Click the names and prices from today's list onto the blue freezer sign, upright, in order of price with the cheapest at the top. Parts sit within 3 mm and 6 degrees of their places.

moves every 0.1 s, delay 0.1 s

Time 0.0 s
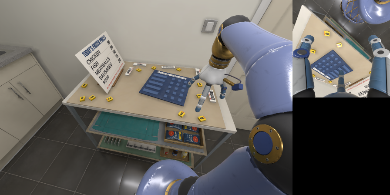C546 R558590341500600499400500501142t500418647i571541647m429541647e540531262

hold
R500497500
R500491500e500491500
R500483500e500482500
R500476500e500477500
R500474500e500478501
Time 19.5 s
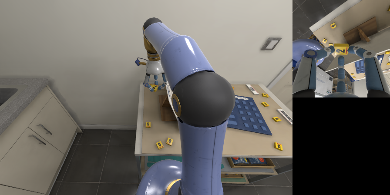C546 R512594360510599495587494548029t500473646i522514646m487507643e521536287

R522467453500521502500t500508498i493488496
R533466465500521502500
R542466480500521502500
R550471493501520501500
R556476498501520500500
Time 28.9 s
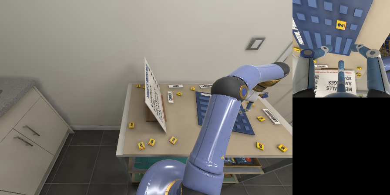C546 R620629362479598506448494415053t500465646i530517647m470517646e563564321

R457454491504483499500
R453458490504482498500
R450461489503482498500
R448464489503481499500
R446467488504480499500
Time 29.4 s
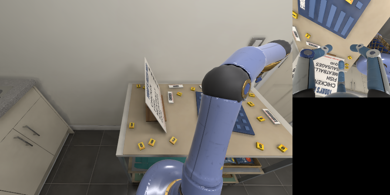C546 R596606357481598508477503403054t500465646i530517647m470517647e544545306

R444470488504479498500
R442472488504479498500
R441475488504479498500
R442477488504479498500
R441479487503478498500
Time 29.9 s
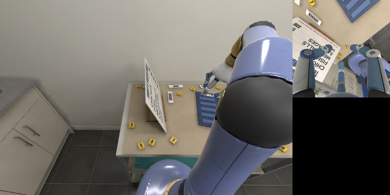C546 R566592351483598509515512402054t500465646i530517647m470517647e537533277

R439481488503478498500
R438484488504478498500
R437485487504478498500
R437487487504478498500
R437489488504478498500
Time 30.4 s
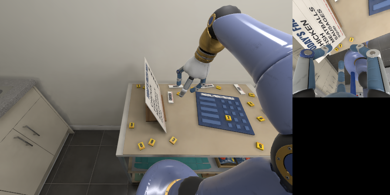C546 R535582345485598510553517417054t500465646i530517647m470517647e545531258

R436491487504478498500
R435494487503478498500e499500503
R436499488503479498500
R438507488503479498500
R445522489503480498500
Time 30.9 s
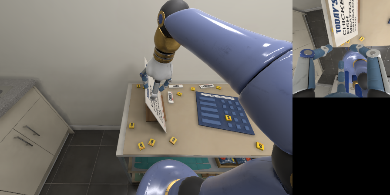C546 R502580338486598511581517444054t500465646i530517647m470517647e545531258

R453537491503480498500
R461549493503480498500
R467555493503481498500
R472558494504482498500
R475559495504483498500
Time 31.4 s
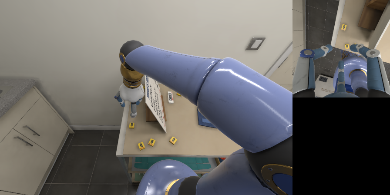C546 R480602334488599511596514477054t500465646i530517647m470518647e538531262

R476559495503484498500
R476560496502484498500
R476560496502485498500
R476558495503487499500
R479547495502490500500
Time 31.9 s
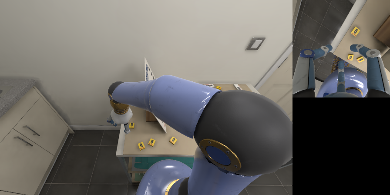C546 R468633331489599512599510506054t500465646i530517647m470518647e525532270

R484534496501493500500
R491518498501496500500e485504504
hold
hold
hold
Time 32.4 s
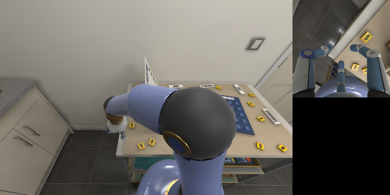C546 R462645330489599513598509515054t500465646i530517647m470518647e515535274

hold
hold
B500501500
B500505500
B499511500
B499518500
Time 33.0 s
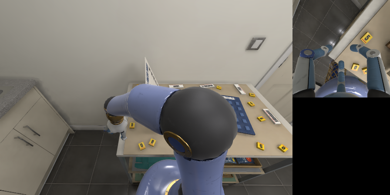C546 R462645330489598513598509515054t500465646i530517647m470518647e515535274

B499524499
B499529499
B498534499
B498539499
B498543499
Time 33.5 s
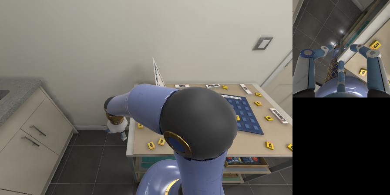C546 R462645330489598513598509515054t500465646i530517647m470518647e517535274

B498545499
B498547499
B498549499
B497550499
B497550499
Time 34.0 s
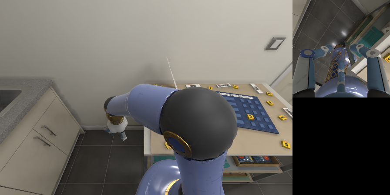C546 R463645330489598513598509515054t500465646i530517647m470518647e518535274

B498548499
B498546499
B498544499
B498540500
B498535500
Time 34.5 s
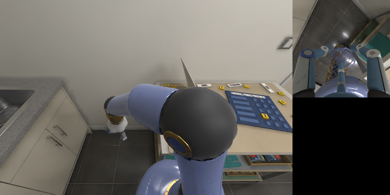C546 R463645330489598513598509515054t500465646i530517647m470518647e517535275

B498531499
B499526499
B499520500
B499514500
B500507500
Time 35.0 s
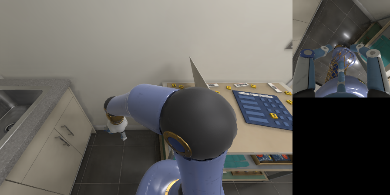C546 R463645330489599513598509515054t500465646i530517647m470518647e516535274

B500503498
B500503493
B500506486
B500510479
B501513472
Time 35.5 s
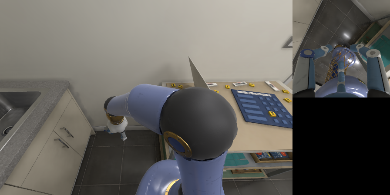C546 R463645330489598513598509515054t500465646i530517647m470518647e515535274

B501517465
B501520458
B501523451
R500500500 B502526444
B502529439
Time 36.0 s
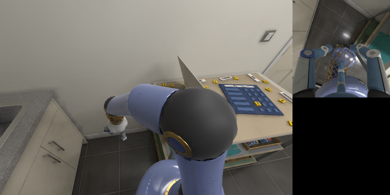C546 R462645330489598513598509515054t500465646i530517647m470518647e516535274

B502531434
B503533430
B503535426
B503537422
B503539418
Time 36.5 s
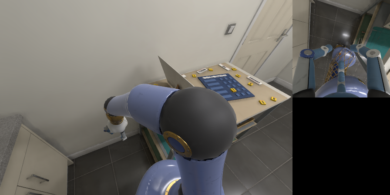C546 R462645330489598513598509515054t500465646i530517647m470518647e516535274

B504540416
B504540415
B504540414
B504541413
B503540415
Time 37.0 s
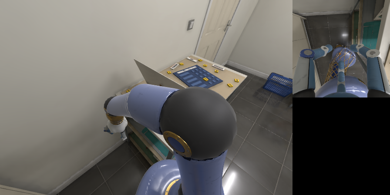C546 R462645330489598513598509515054t500465646i530517647m470518647e516535274

B503540415
B504539417
B504539418
B503537423
B502535426
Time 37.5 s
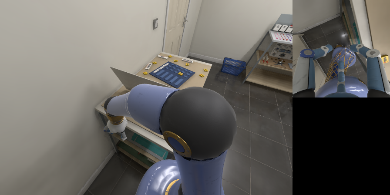C546 R463645330489599513598509515054t500465646i530517647m470518647e516535274

B502533430
B503532433
B503529439
B502526445
B501523452
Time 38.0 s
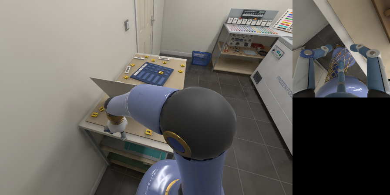C546 R463645330489599513598509515054t500465646i530517647m470518647e516535274

B501520457
B501517464
B500514471
B500510479
B500506486
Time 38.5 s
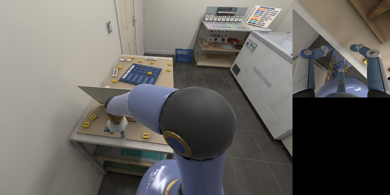C546 R463645330489599513598509515054t500465646i530517647m470518647e515535274

B500503493
hold
hold
hold
R486501507502489498500
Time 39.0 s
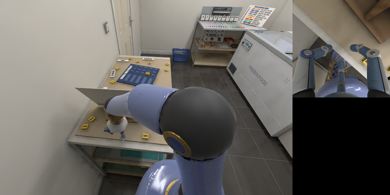C546 R462645330489598513598509515054t500465646i530517647m470518647e515535274

R470502514503477496500
R459502518505466493500
R458501518506460492500
R459500516506456492500
R461500515506455492500
